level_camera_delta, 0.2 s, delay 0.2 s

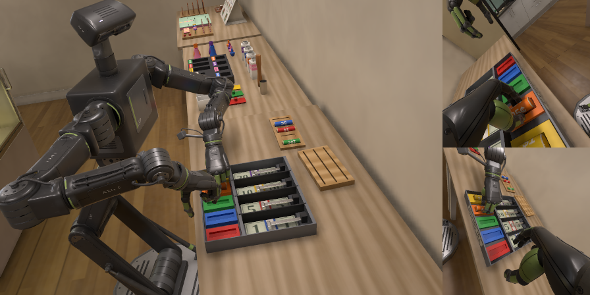R -135 665 780, 1 100 0, 73 0 68, 59, tips 15 10 124, 24 84 125, 7 84 126, -10 40 66, -21 39 59. L -119 800 1030, 0 100 0, -10 0 99, 21, tips 15 -27 124, 24 -63 126, 6 -64 125, -10 -43 56, -22 -42 51. Base. Camera 847, -7 53 84, 99 12 0

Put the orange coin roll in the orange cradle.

R500500500500500500499t500500500i500500500m500500500r500500500l500500500 L500500500500500500512t500505500i500493500m500493500r500503504l500501503 B500500500
